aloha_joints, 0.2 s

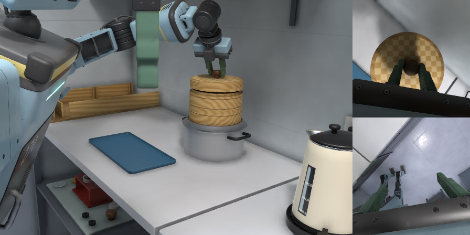R joints 21 125 38 106 -46 106 -144, 342 -362 412, 0 0 -100, 0 -100 0, 110. L joints 135 52 -95 88 71 -102 90, 585 429 277, 27 43 -86, 86 -50 2, 33. Torso joints 426. Base. Camera 336 -792 477, 9 96 -28, 100 -9 2
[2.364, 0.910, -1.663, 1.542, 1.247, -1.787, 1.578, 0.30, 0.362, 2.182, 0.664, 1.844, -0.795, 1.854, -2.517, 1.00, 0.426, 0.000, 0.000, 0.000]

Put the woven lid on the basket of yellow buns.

[2.355, 0.914, -1.664, 1.552, 1.242, -1.782, 1.586, 0.00, 0.362, 2.182, 0.664, 1.845, -0.795, 1.854, -2.517, 1.00, 0.426, 0.000, 0.000, 0.000]
